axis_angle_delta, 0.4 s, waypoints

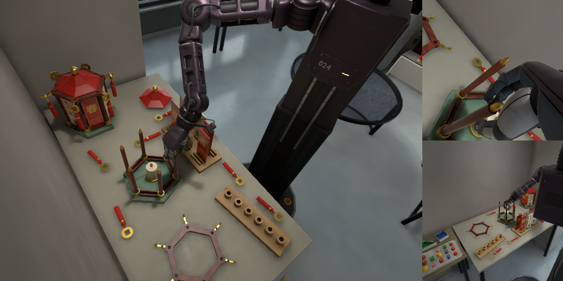R 465 -311 196, 0 0 -100, 99 -15 0, 24, tips 13 21 104, 20 58 105, 5 58 106, -8 34 56, -18 33 50. Base. Camera 853 -21 910, -57 -25 -78, -54 83 12

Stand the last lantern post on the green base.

position: 0.1 -0.1 0.3; rotation: 0.18 0.98 -0.11 0.3; gripper: 2.4; thumb: 0.0 0.0 0.0; index: 0.0 0.0 0.0; middle: 0.0 0.0 0.0; ring: 0.0 0.0 0.0; little: 0.0 0.0 0.0
base: 0.0 0.0 0.0
